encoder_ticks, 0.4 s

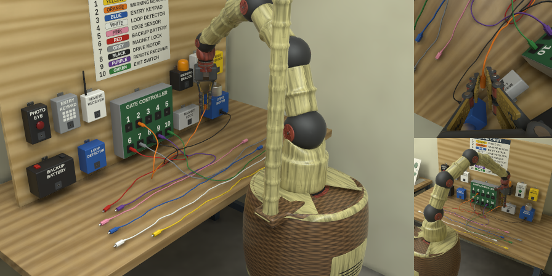R joints 10 24 26 75 -2 51 24, 694 -127 932, 6 -4 -100, 55 83 1, 12. Torso joints 163. Base. Camera -887 1087 1733, 71 -55 -43, -61 -79 0
2166,2318,2338,2906,2029,2628,2324,12,163,0,0,2048

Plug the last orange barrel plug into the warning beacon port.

2167,2295,2319,2904,2048,2670,2115,0,163,0,0,2048
